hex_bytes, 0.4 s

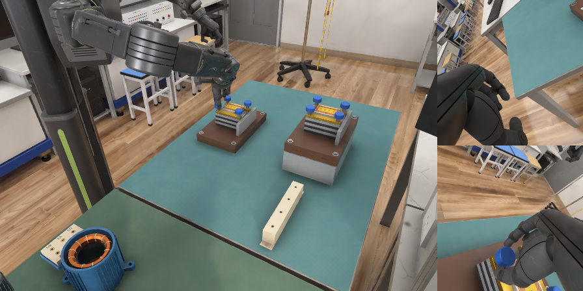R -20 506 944, -1 100 0, -10 0 99, 16, tips 10 20 104, 16 60 105, 5 38 59, -8 34 53, -17 33 48. L -46 435 1365, 0 100 0, -96 0 28, 16, tips 14 -20 90, 14 -59 92, 5 -36 62, -8 -34 55, -18 -33 50. Base. Camera 617, -2 58 81, 100 3 0

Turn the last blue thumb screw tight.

800800800800800800FFF8078BB7FB8197497E9800800800800800800800800800800800800800800800CF2800800800800800800800800800800800800800800800800800800
